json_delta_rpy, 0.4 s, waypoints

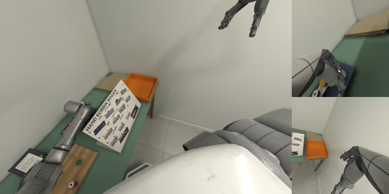R 384 -584 615, 0 0 -100, 100 0 0, 104, tips 9 -10 133, 25 112 135, 7 113 135, -11 113 131. L 741 190 40, 2 -11 -99, -99 -16 0, 6, tips 17 -35 122, 18 -67 123, 7 -47 74, -10 -45 65. Base. Camera 124 -37 736, 59 -29 -76, -45 -90 0

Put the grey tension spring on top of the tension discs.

{"right": {"position": {"x": -0.1, "y": 0.0, "z": 0.1}}, "left": {"position": {"x": 0.1, "y": -0.4, "z": 2.5}, "rotation": {"roll": 0.1, "pitch": 0.1, "yaw": -0.5}, "grip": 0.15, "thumb": {"thumb_x": -1.0, "thumb_y": 6.7, "thumb_z": 0.2}, "index": {"index_x": -1.0, "index_y": -5.9, "index_z": 0.3}, "middle": {"middle_x": -0.2, "middle_y": 0.3, "middle_z": 6.7}, "ring": {"ring_x": 0.0, "ring_y": 1.4, "ring_z": 5.2}}, "base": {"forward": 0.0, "left": -0.1, "turn_left": 0.0}}
